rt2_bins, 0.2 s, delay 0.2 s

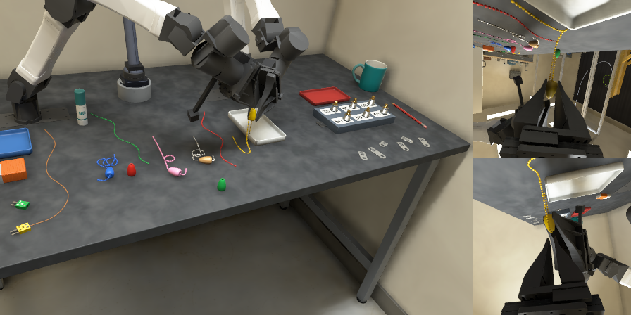R 370 176 141, -6 86 -50, -100 -7 0, 9. L 363 200 98, 54 -74 -39, 82 57 5, 19. Camera 1101 -306 582, -69 44 -57, 46 88 12

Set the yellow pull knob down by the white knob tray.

0 128 98 133 125 131 104 224 131 129 128 146 128 121 196
